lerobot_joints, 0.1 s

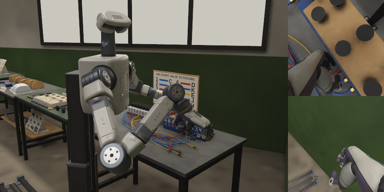R joints 27 38 -14 127 34 -103 32, 500 -256 317, 0 0 -100, 100 0 0, 16, tips 17 25 106, 17 69 108, 6 44 74, -10 41 66, -22 40 60. L joints -11 62 -2 79 63 -64 137, 416 598 54, 59 -30 -75, 59 -48 65, 16, tips 17 -25 106, 17 -69 108, 7 -44 74, -10 -41 65, -21 -39 59. Torso joints 885. Base. Camera 479 -1259 728, -19 96 -22, 98 20 0
{"right_j1.pos": 27.3, "right_j2.pos": 37.7, "right_j3.pos": -13.6, "right_j4.pos": 127.3, "right_j5.pos": 33.9, "right_j6.pos": -103.4, "right_j7.pos": 32.2, "right_grip.pos": 17, "right_thumb_x.pos": 16.8, "right_thumb_y.pos": 25.4, "right_thumb_z.pos": 106.4, "right_index_x.pos": 17.4, "right_index_y.pos": 68.7, "right_index_z.pos": 108.0, "right_middle_x.pos": 5.9, "right_middle_y.pos": 43.7, "right_middle_z.pos": 74.4, "right_ring_x.pos": -9.8, "right_ring_y.pos": 40.6, "right_ring_z.pos": 66.0, "right_little_x.pos": -21.7, "right_little_y.pos": 39.5, "right_little_z.pos": 59.6, "left_j1.pos": -11.2, "left_j2.pos": 62.2, "left_j3.pos": -2.3, "left_j4.pos": 78.8, "left_j5.pos": 62.7, "left_j6.pos": -64.5, "left_j7.pos": 137.4, "left_grip.pos": 16, "left_thumb_x.pos": 17.1, "left_thumb_y.pos": -25.5, "left_thumb_z.pos": 105.9, "left_index_x.pos": 17.0, "left_index_y.pos": -68.7, "left_index_z.pos": 107.6, "left_middle_x.pos": 6.6, "left_middle_y.pos": -43.8, "left_middle_z.pos": 73.8, "left_ring_x.pos": -9.8, "left_ring_y.pos": -40.8, "left_ring_z.pos": 65.2, "left_little_x.pos": -21.3, "left_little_y.pos": -38.9, "left_little_z.pos": 59.1, "t1.pos": 884.6, "forward.pos": 0.0, "left.pos": 0.0, "turn_left.pos": 0.0}

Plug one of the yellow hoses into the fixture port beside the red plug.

{"right_j1.pos": 27.4, "right_j2.pos": 37.6, "right_j3.pos": -13.7, "right_j4.pos": 127.1, "right_j5.pos": 33.9, "right_j6.pos": -103.4, "right_j7.pos": 32.1, "right_grip.pos": 17, "right_thumb_x.pos": 16.9, "right_thumb_y.pos": 24.6, "right_thumb_z.pos": 106.4, "right_index_x.pos": 16.6, "right_index_y.pos": 68.7, "right_index_z.pos": 108.0, "right_middle_x.pos": 5.9, "right_middle_y.pos": 43.8, "right_middle_z.pos": 74.5, "right_ring_x.pos": -9.9, "right_ring_y.pos": 40.6, "right_ring_z.pos": 65.5, "right_little_x.pos": -21.6, "right_little_y.pos": 39.5, "right_little_z.pos": 59.6, "left_j1.pos": -17.3, "left_j2.pos": 66.9, "left_j3.pos": -1.8, "left_j4.pos": 86.5, "left_j5.pos": 61.6, "left_j6.pos": -62.4, "left_j7.pos": 136.2, "left_grip.pos": 16, "left_thumb_x.pos": 17.0, "left_thumb_y.pos": -25.5, "left_thumb_z.pos": 105.9, "left_index_x.pos": 17.0, "left_index_y.pos": -69.0, "left_index_z.pos": 107.6, "left_middle_x.pos": 6.6, "left_middle_y.pos": -43.8, "left_middle_z.pos": 74.0, "left_ring_x.pos": -9.8, "left_ring_y.pos": -40.8, "left_ring_z.pos": 66.0, "left_little_x.pos": -20.7, "left_little_y.pos": -39.1, "left_little_z.pos": 59.3, "t1.pos": 884.0, "forward.pos": 0.0, "left.pos": 0.0, "turn_left.pos": 0.0}
